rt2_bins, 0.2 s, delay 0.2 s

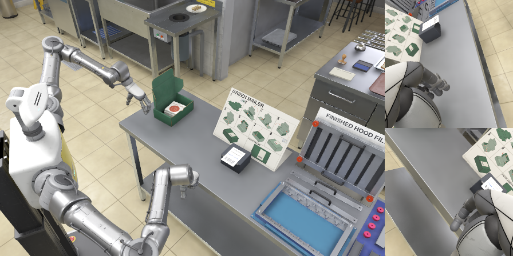R 558 -247 142, -10 -10 -99, 70 70 -14, 29, tips 15 20 122, 17 82 124, 7 47 80, -11 43 71. L 502 345 194, -10 10 -99, -70 70 13, 104, tips 9 10 133, 25 -112 135, 6 -113 136, -11 -113 131. Base. Camera 277 -971 1245, 29 67 -68, 92 -40 -1

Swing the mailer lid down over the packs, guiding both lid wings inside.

0 128 128 128 128 128 128 184 128 128 128 128 128 128 128 128 128 128 128 128 128 128 128 128 128 128 0 128 128 128 128 128 128 128 128 128 128 128 128 105 173 118
